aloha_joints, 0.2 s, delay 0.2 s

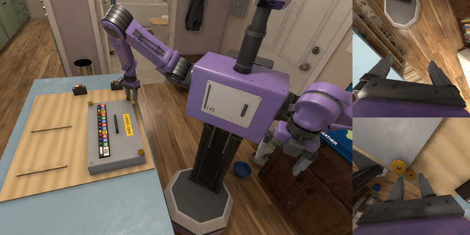R joints 146 38 -90 128 80 -42 35, 12 -559 881, 0 0 -100, 2 -100 0, 40. L joints 148 65 67 137 -13 -116 107, 300 197 1134, 0 0 -100, 0 100 0, 94. Torso joints 763. Base. Camera 743 54 1562, -69 -29 -66, -46 88 9
[2.585, 1.139, 1.170, 2.392, -0.234, -2.028, 1.874, 1.00, 2.555, 0.664, -1.570, 2.227, 1.400, -0.739, 0.607, 0.43, 0.763, 0.000, 0.000, 0.000]

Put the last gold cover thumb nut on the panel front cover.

[2.585, 1.138, 1.170, 2.392, -0.234, -2.028, 1.875, 1.00, 2.587, 0.780, -1.518, 2.185, 1.466, -0.626, 0.487, 0.43, 0.764, 0.000, 0.000, 0.000]
